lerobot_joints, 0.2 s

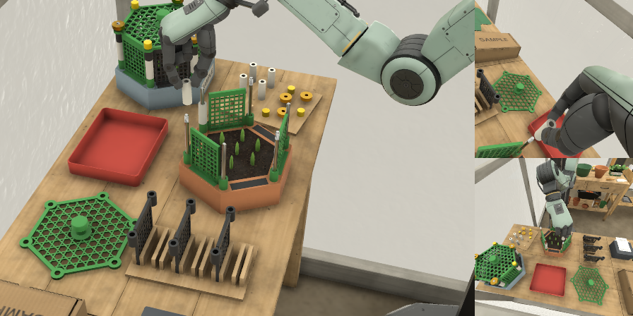R joints 55 26 93 28 -90 -32, 527 -425 264, 7 8 -99, 97 -24 5, 3, tips 20 41 148, 22 71 150, 8 54 76, -14 52 67. Torso joints 785. Camera 939 583 1038, -35 -66 -67, -90 44 3
{"j1.pos": 54.6, "j2.pos": 26.2, "j3.pos": 93.0, "j4.pos": 28.3, "j5.pos": -89.5, "j6.pos": -31.6, "grip.pos": 2, "thumb_x.pos": 20.2, "thumb_y.pos": 40.8, "thumb_z.pos": 148.1, "index_x.pos": 21.7, "index_y.pos": 71.4, "index_z.pos": 150.0, "middle_x.pos": 8.1, "middle_y.pos": 54.0, "middle_z.pos": 76.1, "ring_x.pos": -13.6, "ring_y.pos": 52.2, "ring_z.pos": 67.2, "t1.pos": 785.2}

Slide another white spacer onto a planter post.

{"j1.pos": 54.7, "j2.pos": 26.1, "j3.pos": 90.2, "j4.pos": 30.2, "j5.pos": -88.3, "j6.pos": -34.7, "grip.pos": 0, "thumb_x.pos": 21.6, "thumb_y.pos": 51.9, "thumb_z.pos": 145.0, "index_x.pos": 23.2, "index_y.pos": 60.4, "index_z.pos": 146.4, "middle_x.pos": 8.1, "middle_y.pos": 53.5, "middle_z.pos": 76.2, "ring_x.pos": -13.6, "ring_y.pos": 52.3, "ring_z.pos": 67.3, "t1.pos": 785.2}
